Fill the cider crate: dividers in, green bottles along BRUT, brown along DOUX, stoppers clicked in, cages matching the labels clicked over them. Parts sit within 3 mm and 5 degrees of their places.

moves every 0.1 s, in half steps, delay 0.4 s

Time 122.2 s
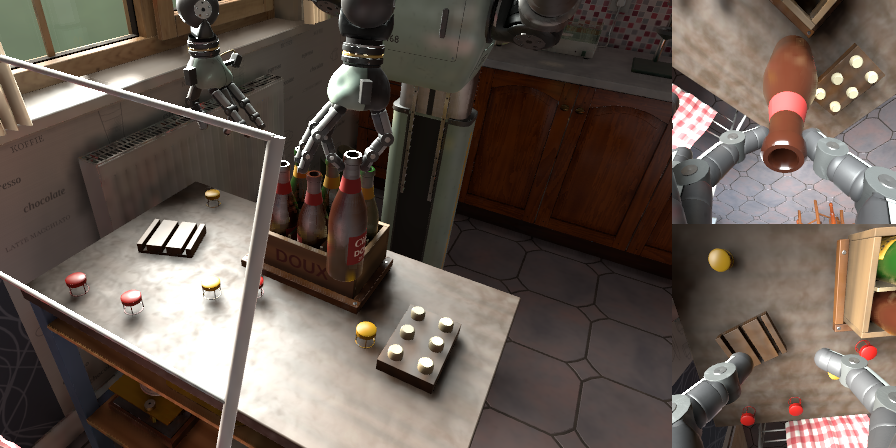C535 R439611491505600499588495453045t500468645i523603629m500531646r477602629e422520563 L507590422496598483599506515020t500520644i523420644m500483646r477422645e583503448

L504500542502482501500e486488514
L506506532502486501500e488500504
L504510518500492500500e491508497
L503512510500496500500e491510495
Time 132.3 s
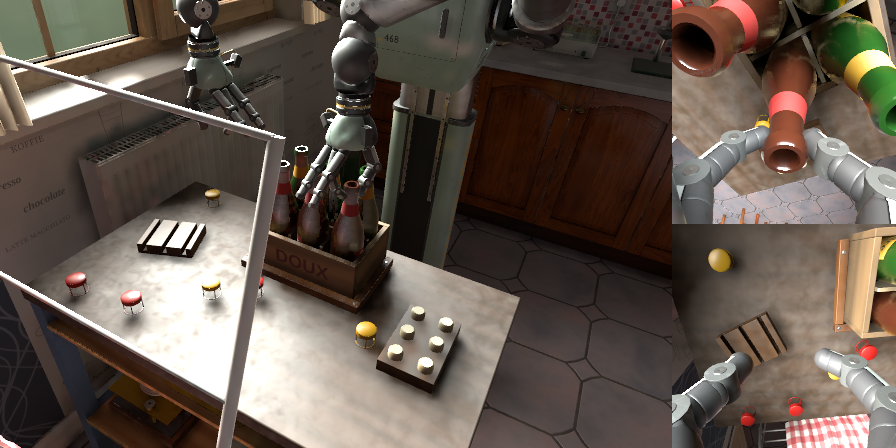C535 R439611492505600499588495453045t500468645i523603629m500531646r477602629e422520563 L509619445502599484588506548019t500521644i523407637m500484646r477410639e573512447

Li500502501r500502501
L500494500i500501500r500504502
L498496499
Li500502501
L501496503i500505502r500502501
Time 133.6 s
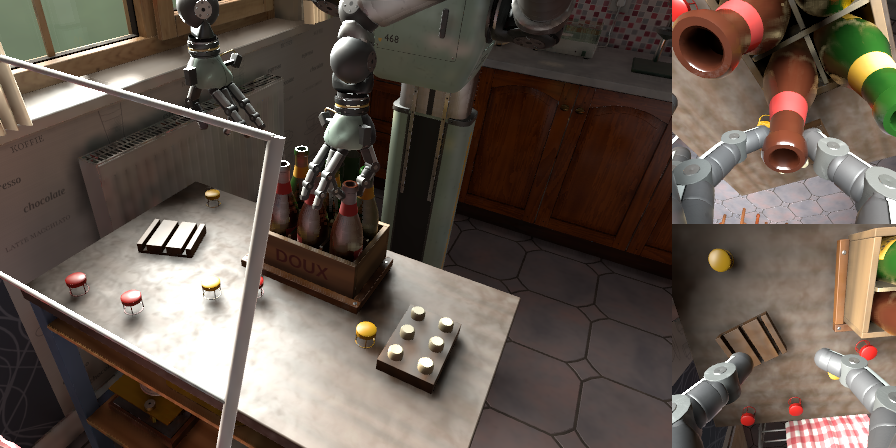C535 R439611492505600499588495453045t500468645i523603629m500531646r477602629e422520563 L508619445502599484588506548019t500521644i523419644m500484646r477421645e572512447

Lt500497499m500506498
Lt500501500m500499500
L504498501
Lt500501500
L502498501t500501500m500500499
Lt500504500m500498500
Lt500509500i500491495m500491500r500491495
L504498501t500512500i500485491m500487500r500486492
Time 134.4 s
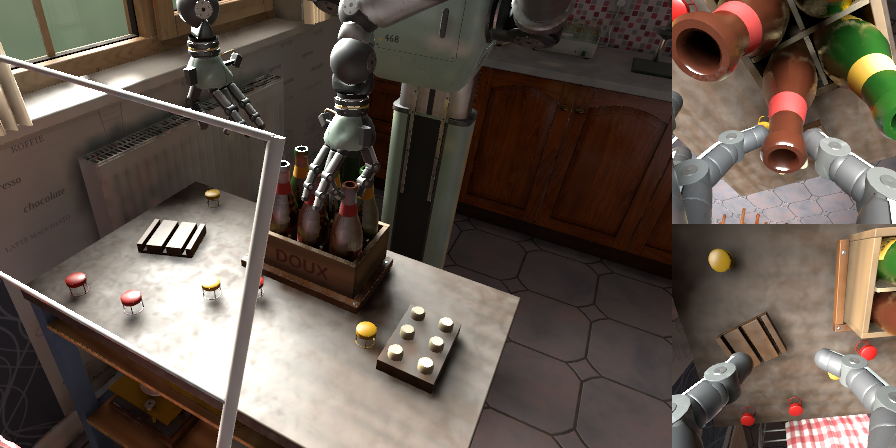C535 R439611492505600499588495453045t500468645i523603629m500531646r477602629e422520563 L508619445502599484587506548023t500522644i523422645m500481647r477421645e572512447

Lt500508500i500481488m500490500r500483489
Li500485490r500487491
L502490501t500498500i500490492m500501500r500489492
L502472501i500494495r500493494
L504458501e506474513
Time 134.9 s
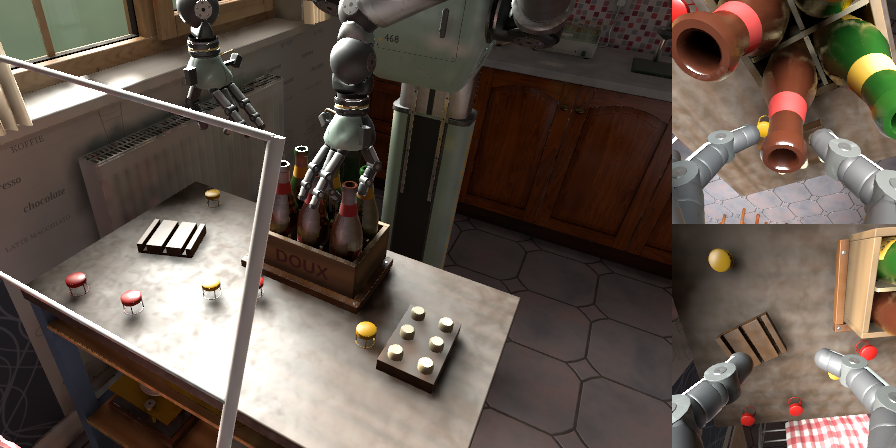C535 R439611492505600499588495453045t500468645i523603629m500531646r477602629e422520563 L508619445502599484588506548041t500531644i523412640m500472646r477412640e572512447

L504456501r500498498
L508468494502502501500
L515488482502504501500
L526510462504504501500
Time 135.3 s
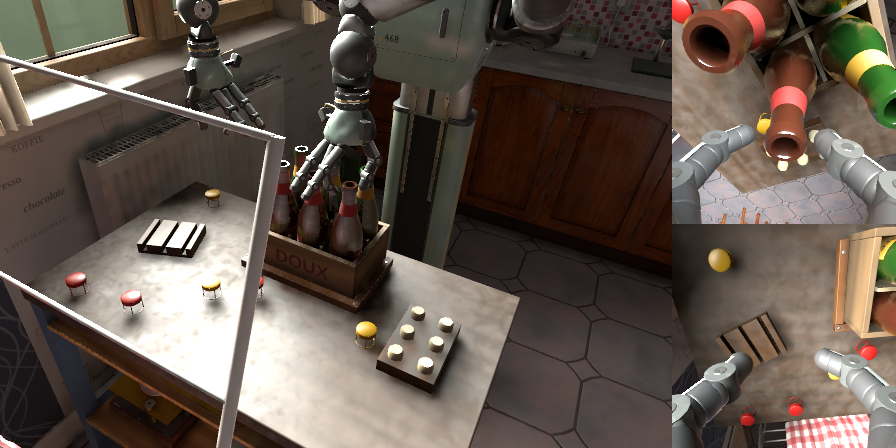C535 R439611491505600499588495453045t500468645i523603629m500531646r477602629e422520563 L508615445502599484588506548043t500531644i523399630m500471646r477399631e573511447

L534532446504504501500
L538548433506506502500
L539556425506508502500
L537562420506508502500e530556464
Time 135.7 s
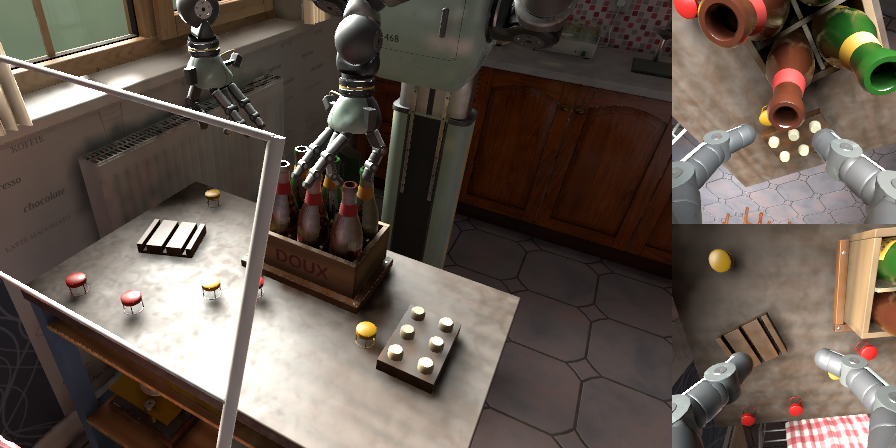C535 R439611492505600499588495453045t500468645i523603629m500531646r477602629e422520563 L510610442501599484589506546041t500530644i523398629m500471646r477398629e577507448

L534566421506508502500e525564464
L534570421506508502500e525574464
L533570425503508503500e524580468
L533572425503508503500e518580474
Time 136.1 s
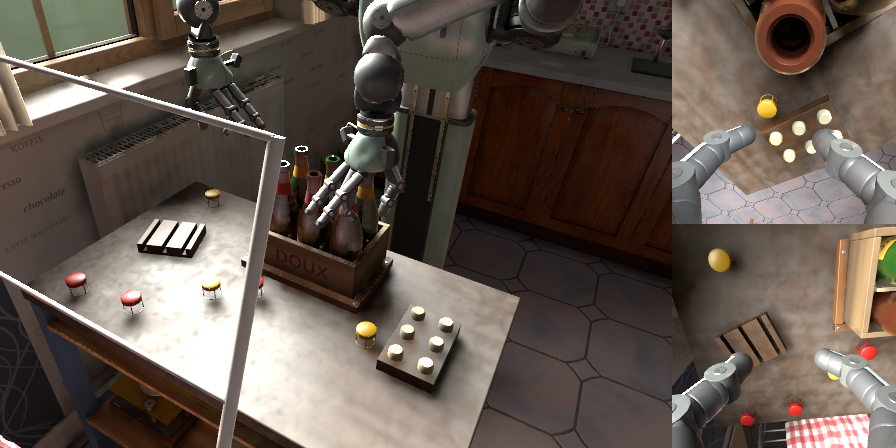C535 R439611491505600499588495453045t500468645i523603629m500531646r477602629e422520563 L517620429500599488590505543041t500530644i523398629m500471646r477398629e584514442

L533572425506508502500e507576481
L531570430506508502500e498574487
L526570437504506501500
L522564450502506501500e485562495
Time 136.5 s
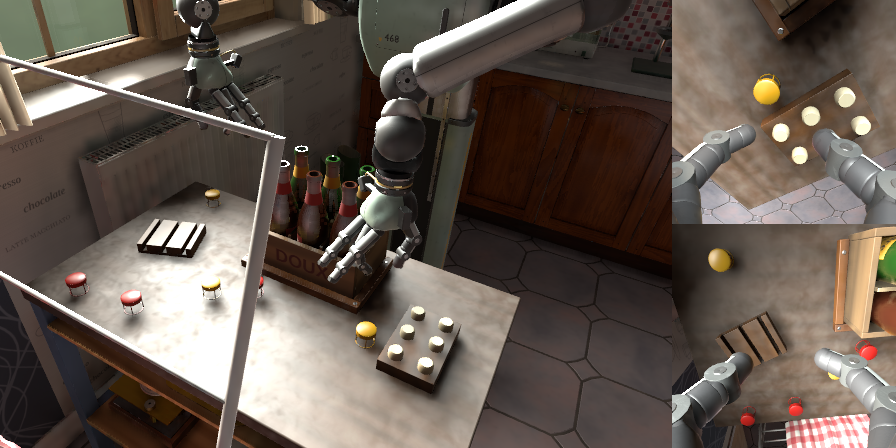C535 R439611492505600499588495453045t500468645i523603629m500531646r477602629e422520563 L524637409498600493593504537041t500530644i523398629m500471646r477398629e590529434

L513550470e485556499
L508536488499502502500e492538499
L505516498
L502500501
